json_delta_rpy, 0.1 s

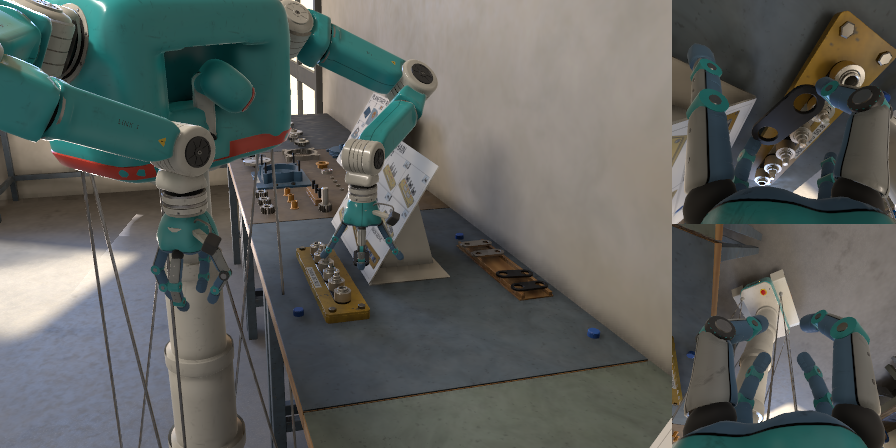R 293 -239 201, -1 0 -100, -90 -43 1, 44, tips 0 -29 123, 29 0 123, 0 29 123, -29 0 123. L 261 238 92, -1 0 -100, 55 -83 0, 78, tips 0 46 123, 81 0 120, 0 -45 123, -80 0 121. Base. Camera 943 -758 597, -57 75 -34, 80 60 -1

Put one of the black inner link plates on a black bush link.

{"left": {"position": {"x": -23.1, "y": 1.1, "z": -0.6}, "rotation": {"roll": 0.0, "pitch": -0.1, "yaw": 4.0}, "grip": 0.50}}
